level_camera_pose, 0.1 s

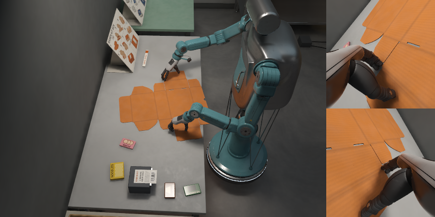R 33 1466 1567, 7 100 5, -85 8 -52, 96, tips 15 -12 123, 21 107 124, 4 108 125. L 70 1467 1101, 8 100 -2, 99 -8 -14, 65, tips 15 -7 125, 21 -89 125, 4 -86 125. Base. Camera 1485, -1 76 65, 100 2 0
R508866642507600505415508448096t500500500i500500500m500500500 L517867525508600498599492486065t500500500i500500500m500500500 B500500500

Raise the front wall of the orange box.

R518867645508600506423510437096i500499500m500497501 L519868523510599496594490469063t500500499i501504500
